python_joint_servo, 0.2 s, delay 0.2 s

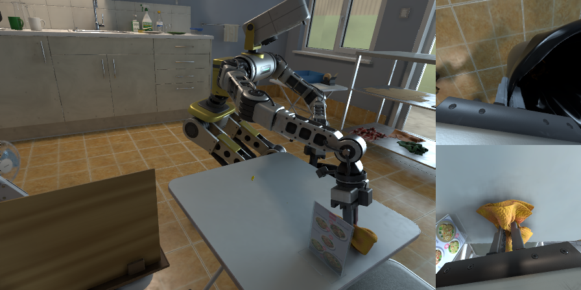R joints 76 51 -82 43 80 -67 11, 576 -531 557, 24 -14 -96, 32 95 -6, 12. L joints 58 12 -90 87 56 -75 -67, 397 -28 430, 7 -10 -99, 57 -81 12, 6. Torso joints 89. Base. Camera 531 -1155 1012, -44 79 -41, 86 50 4
right.servo_j([1.333, 0.891, -1.425, 0.751, 1.389, -1.176, 0.196])
right.gripper.move(0.012)
left.servo_j([1.016, 0.213, -1.571, 1.516, 0.984, -1.317, -1.178])
left.gripper.move(0.006)
torso.move(0.089)
base.move(0.000, 0.000, 0.000)

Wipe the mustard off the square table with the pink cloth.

right.servo_j([1.303, 1.142, -1.459, 1.119, 1.520, -1.390, 0.301])
right.gripper.move(0.007)
left.servo_j([1.015, 0.218, -1.571, 1.525, 0.977, -1.309, -1.174])
left.gripper.move(0.000)
